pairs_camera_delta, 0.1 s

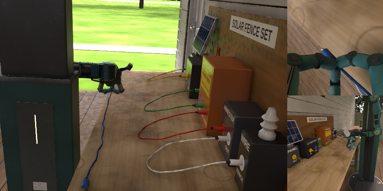R -141 -23 1375, -2 55 84, -3 84 -55, 2, tips 0 -7 133, 8 5 137, -10 6 137. Base. Camera 469, 5 -95 -32

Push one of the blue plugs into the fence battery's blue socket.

position x=+29 y=-5 z=+12 rotation rx=+1.8 ry=+5.4 rz=-0.2 grip=-2 thumb thumb_x=+0 thumb_y=+6 thumb_z=-4 index index_x=-16 index_y=-9 index_z=-13 middle middle_x=+15 middle_y=-9 middle_z=-12 | base forward=+0 left=+0 turn_left=+0.0
